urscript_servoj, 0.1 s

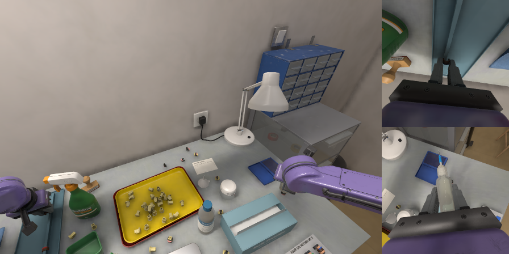R joints 129 74 41 127 -101 -89 -60, 499 -367 147, 49 -35 -80, -57 -82 0, 34. L joints 133 78 23 102 -87 -59 65, 505 487 46, 32 13 -94, -37 93 0, 17. Torso joints 689. Base. Camera 137 -6 669, 80 -6 -60, -7 -100 0
servoj([2.2570, 1.2882, 0.7081, 2.2226, -1.7634, -1.5454, -1.0419]) # right
rq_move(162) # right
servoj([2.3206, 1.3539, 0.4074, 1.7742, -1.5195, -1.0272, 1.1330]) # left
rq_move(210) # left
set_torso([0.689])
set_base([0.000, 0.000, 0.0000])

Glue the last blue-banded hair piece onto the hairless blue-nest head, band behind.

servoj([2.2575, 1.2885, 0.7082, 2.2236, -1.7632, -1.5465, -1.0411]) # right
rq_move(165) # right
servoj([2.4445, 1.4512, 0.4115, 1.7939, -1.4726, -1.1841, 1.0975]) # left
rq_move(220) # left
set_base([0.000, 0.000, -0.0002])
